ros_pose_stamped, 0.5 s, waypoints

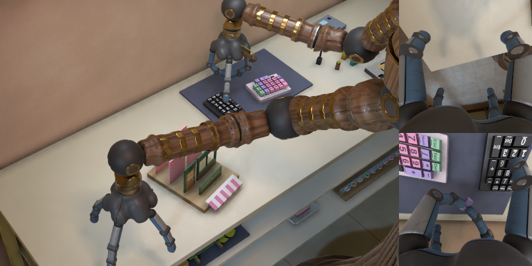R 663 -424 65, 0 0 -100, 95 31 0, 9, tips 0 -14 163, 124 0 173, 0 14 163, -124 0 173. L 630 358 157, 0 0 -100, 0 -100 0, 195, tips 0 110 179, 110 0 179, 0 -110 179, -110 0 179. Base. Camera 150 1156 1469, 25 -65 -72, -92 -39 3
right_pose: {position: {x: 0.6633, y: -0.4237, z: 0.0645}, orientation: {x: 0.586, y: 0.810, z: 0.002, w: 0.001}}
right_gripper: {position: 0.0089}
right_thumb: {thumb_x: 0.0000, thumb_y: -0.0142, thumb_z: 0.1633}
right_index: {index_x: 0.1237, index_y: 0.0002, index_z: 0.1731}
right_middle: {middle_x: 0.0003, middle_y: 0.0142, middle_z: 0.1631}
right_ring: {ring_x: -0.1242, ring_y: -0.0001, ring_z: 0.1727}
left_pose: {position: {x: 0.6305, y: 0.3578, z: 0.1570}, orientation: {x: -1.000, y: 0.000, z: 0.001, w: 0.001}}
left_gripper: {position: 0.1954}
left_thumb: {thumb_x: 0.0000, thumb_y: 0.1097, thumb_z: 0.1789}
left_index: {index_x: 0.1098, index_y: 0.0000, index_z: 0.1788}
left_middle: {middle_x: 0.0000, middle_y: -0.1098, middle_z: 0.1788}
left_ring: {ring_x: -0.1098, ring_y: 0.0000, ring_z: 0.1788}
base: {forward: 0.0000, left: 0.0000, turn_left: 0.000}

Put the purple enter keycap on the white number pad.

right_pose: {position: {x: 0.5724, y: -0.4413, z: 0.0639}, orientation: {x: 0.199, y: 0.980, z: 0.000, w: 0.000}}
right_gripper: {position: 0.0000}
right_thumb: {thumb_x: 0.0000, thumb_y: -0.0104, thumb_z: 0.1608}
right_index: {index_x: 0.1208, index_y: 0.0002, index_z: 0.1741}
right_middle: {middle_x: 0.0003, middle_y: 0.0083, middle_z: 0.1592}
right_ring: {ring_x: -0.1215, ring_y: -0.0001, ring_z: 0.1741}
left_pose: {position: {x: 0.6300, y: 0.3577, z: 0.1574}, orientation: {x: -1.000, y: 0.000, z: 0.000, w: 0.001}}
base: {forward: -0.0001, left: 0.0000, turn_left: 0.001}
